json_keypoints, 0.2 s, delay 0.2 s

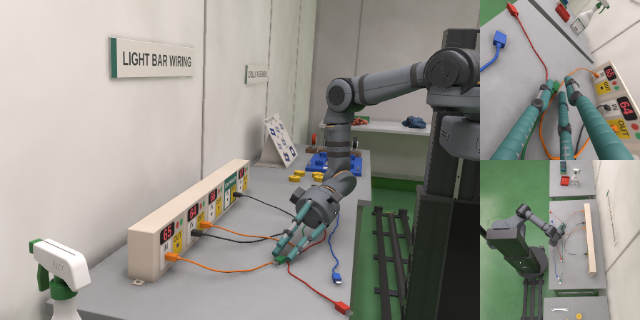R 251 -450 28, 85 -35 -39, 36 -14 92, 30. Base. Camera 1197 -297 442, -94 -27 -21, -28 96 4
{"arm": {"points": [148.0, -408.5, 74.1, 241.7, -446.4, 4.7, 259.6, -453.5, 50.5]}, "base": [0.0, 0.0, 0.000]}

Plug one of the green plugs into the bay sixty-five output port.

{"arm": {"points": [148.4, -408.4, 69.8, 245.1, -447.7, 8.8, 256.0, -452.0, 36.0]}, "base": [0.1, 0.0, 0.000]}
